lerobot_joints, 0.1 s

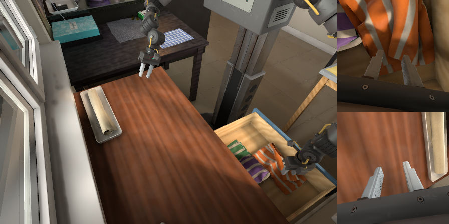R joints 32 42 -63 113 -44 -58 24, 475 -202 941, 51 15 -85, 86 -3 51, 39. L joints -16 62 -53 74 -17 -11 -47, 103 572 721, 0 0 -100, -84 55 0, 36. Torso joints 940. Camera 783 602 1606, -32 -57 -76, -86 51 -1
{"right_j1.pos": 32.2, "right_j2.pos": 41.9, "right_j3.pos": -63.2, "right_j4.pos": 112.9, "right_j5.pos": -44.2, "right_j6.pos": -58.1, "right_j7.pos": 23.9, "right_grip.pos": 36, "left_j1.pos": -16.4, "left_j2.pos": 62.3, "left_j3.pos": -53.2, "left_j4.pos": 74.0, "left_j5.pos": -17.0, "left_j6.pos": -11.3, "left_j7.pos": -46.7, "left_grip.pos": 33, "t1.pos": 939.5}

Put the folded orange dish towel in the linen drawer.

{"right_j1.pos": 32.2, "right_j2.pos": 41.8, "right_j3.pos": -63.2, "right_j4.pos": 112.9, "right_j5.pos": -44.3, "right_j6.pos": -58.1, "right_j7.pos": 23.9, "right_grip.pos": 36, "left_j1.pos": -15.7, "left_j2.pos": 61.0, "left_j3.pos": -53.4, "left_j4.pos": 72.0, "left_j5.pos": -17.0, "left_j6.pos": -10.8, "left_j7.pos": -47.4, "left_grip.pos": 33, "t1.pos": 939.5}
